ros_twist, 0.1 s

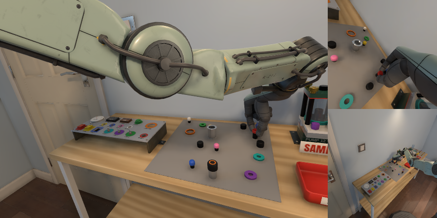R 780 -123 35, 0 0 -100, 57 82 0, 6, tips 20 37 148, 22 71 150, 8 52 85, -14 49 75. Camera 244 -344 333, 57 74 -35, 76 -64 -12

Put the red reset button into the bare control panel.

twist: {linear: {x: -0.001, y: 0.000, z: 0.015}, angular: {x: 0.00, y: 0.00, z: 0.00}}
gripper: {position: 0.000}
thumb: {thumb_x: 0.000, thumb_y: 0.000, thumb_z: 0.000}
index: {index_x: 0.000, index_y: 0.000, index_z: 0.000}
middle: {middle_x: 0.000, middle_y: 0.000, middle_z: -0.010}
ring: {ring_x: 0.000, ring_y: 0.000, ring_z: -0.013}
